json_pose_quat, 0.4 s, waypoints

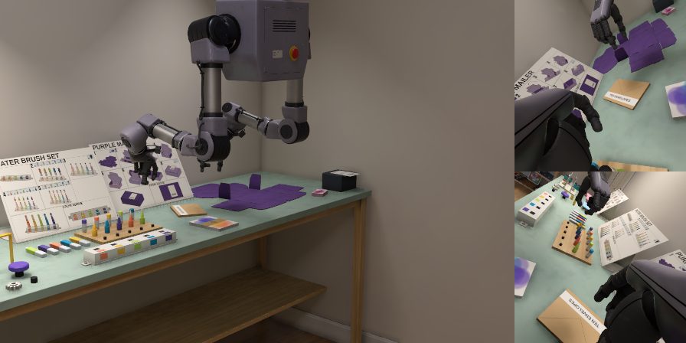R 392 -163 173, 4 8 -100, 41 91 9, 44, tips 15 10 126, 24 86 128, 5 52 109, -12 55 112, -31 61 106. L 368 186 173, 4 -7 -100, -53 84 -9, 26, tips 15 -19 108, 23 -75 110, 5 -44 75, -11 -40 66, -27 -38 60. Base. Camera -1438 1822 693, 61 -77 -19, -78 -63 0
{"right": {"position": [0.392, -0.163, 0.173], "rotation": [0.012, 0.209, 0.977, 0.044], "gripper": 0.044, "thumb": [0.015, 0.010, 0.126], "index": [0.024, 0.086, 0.128], "middle": [0.005, 0.052, 0.109], "ring": [-0.012, 0.055, 0.112], "little": [-0.031, 0.061, 0.106]}, "left": {"position": [0.368, 0.186, 0.173], "rotation": [0.011, -0.276, 0.960, -0.041], "gripper": 0.026, "thumb": [0.015, -0.019, 0.108], "index": [0.023, -0.075, 0.110], "middle": [0.005, -0.044, 0.075], "ring": [-0.011, -0.040, 0.066], "little": [-0.027, -0.038, 0.060]}, "base": [0.000, 0.000, 0.000]}

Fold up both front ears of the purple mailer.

{"right": {"position": [0.392, -0.164, 0.173], "gripper": 0.071, "thumb": [0.015, -0.012, 0.123], "index": [0.026, 0.105, 0.125], "middle": [0.005, 0.043, 0.075], "ring": [-0.011, 0.038, 0.069], "little": [-0.026, 0.038, 0.060]}, "left": {"gripper": 0.025, "index": [0.024, -0.075, 0.110], "middle": [0.005, -0.044, 0.074], "ring": [-0.011, -0.039, 0.066]}}
